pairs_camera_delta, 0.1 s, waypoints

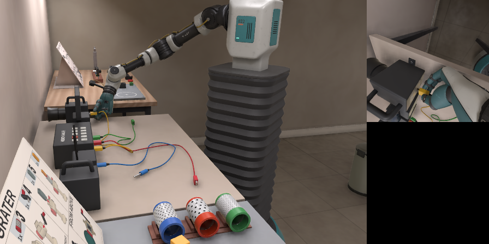R -410 -42 1527, -14 36 -92, -14 92 37, 7, tips 14 34 124, 23 57 125, 7 55 125, -10 43 56, -22 42 51. Base. Camera 503, 4 -95 -32

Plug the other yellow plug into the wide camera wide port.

position x=+5 y=-1 z=+1 rotation rx=+0.0 ry=+0.2 rz=+0.2 grip=-7 thumb thumb_x=+2 thumb_y=+18 thumb_z=-6 index index_x=-1 index_y=-7 index_z=-2 middle middle_x=-1 middle_y=-9 middle_z=-4 ring ring_x=+0 ring_y=-1 ring_z=+1 little little_x=+1 little_y=-1 little_z=+1 | base forward=+0 left=+0 turn_left=+0.0
